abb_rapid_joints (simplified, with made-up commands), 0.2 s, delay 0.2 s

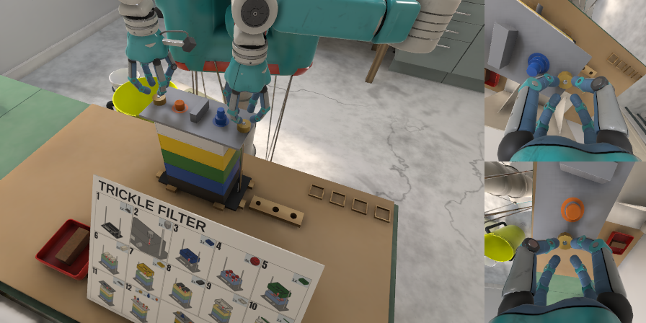R joints 92 67 -71 133 105 -86 139, 320 -193 315, 1 1 -100, 60 -80 0, 28, tips 0 -21 123, 20 0 123, 0 20 123, -20 0 123. L joints 95 27 -69 95 -83 94 -127, 399 6 313, 1 0 -100, -83 56 -1, 28, tips 0 22 123, 21 0 123, 0 -20 123, -20 0 123. Torso joints 481. Base. Camera 860 -15 702, -65 3 -76, -1 100 5
T_ROB_R: MoveAbsJ [92.4,66.5,-71.3,132.7,105.4,-86.1,138.6], v10, fine, tool0;
T_ROB_R: g_MoveTo 27.7;
T_ROB_R: Set_thumb [0.0,-21.1,123.0];
T_ROB_R: Set_index [20.2,0.0,122.9];
T_ROB_R: Set_middle [0.0,20.0,122.7];
T_ROB_R: Set_ring [-20.4,0.0,122.9];
T_ROB_L: MoveAbsJ [95.4,27.5,-68.7,94.9,-83.0,94.1,-127.1], v10, fine, tool0;
T_ROB_L: g_MoveTo 27.9;
T_ROB_L: Set_thumb [0.0,21.5,123.3];
T_ROB_L: Set_index [20.7,0.0,123.5];
T_ROB_L: Set_middle [0.0,-19.7,122.6];
T_ROB_L: Set_ring [-20.5,0.0,122.5];
Set_torso [480.8];
Set_base [0.0,0.0,0.0];

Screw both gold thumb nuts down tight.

T_ROB_R: MoveAbsJ [93.8,80.3,-66.4,134.0,114.2,-90.3,117.8], v300, fine, tool0;
T_ROB_R: g_MoveTo 87.0;
T_ROB_R: Set_thumb [0.0,-52.0,123.2];
T_ROB_R: Set_index [51.2,0.0,123.0];
T_ROB_R: Set_middle [0.0,51.3,122.7];
T_ROB_R: Set_ring [-51.5,0.0,123.0];
T_ROB_L: MoveAbsJ [96.5,38.1,-64.5,103.2,-77.1,97.8,-117.2], v300, fine, tool0;
T_ROB_L: g_MoveTo 86.3;
T_ROB_L: Set_thumb [0.0,52.2,122.5];
T_ROB_L: Set_index [51.2,0.0,122.6];
T_ROB_L: Set_middle [0.0,-51.8,122.8];
T_ROB_L: Set_ring [-51.7,0.0,122.8];
Set_torso [480.0];
